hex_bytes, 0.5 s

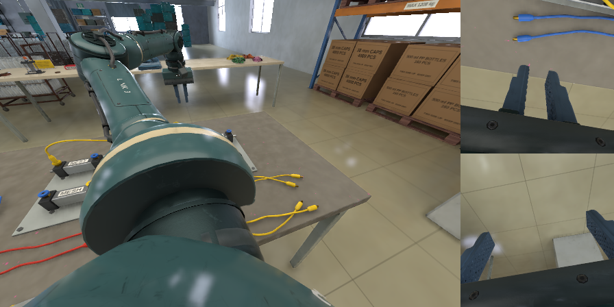R 461 151 -406, 31 94 13, -38 0 92, 110. L -208 240 671, -3 99 10, -96 0 -29, 21. Base. Head 68 39. Camera 418, 0 63 78, 100 0 0

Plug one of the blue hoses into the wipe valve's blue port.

8008008008008008000007AE7818C589D727C59CEE800800800800800
